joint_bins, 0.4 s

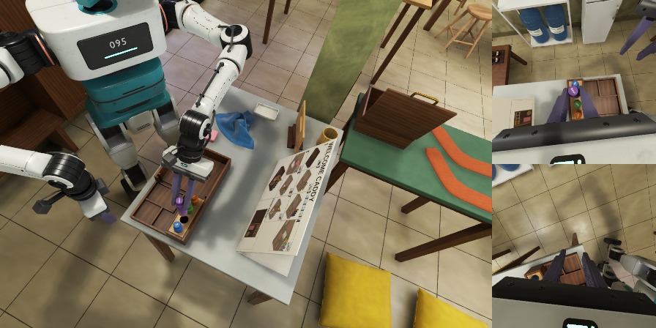R joints 103 50 -108 99 -83 81 -43, 479 -260 153, 0 0 -100, -100 -1 0, 42. L joints 100 10 -103 71 103 -55 1, 589 -71 197, 25 -40 -88, -85 -53 0, 27. Torso joints 388. Base. Camera 897 -152 935, -36 37 -86, 59 80 10

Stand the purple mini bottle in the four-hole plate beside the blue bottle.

128 128 128 128 128 128 128 83 114 123 121 122 125 141 116 43 127 128 128 128
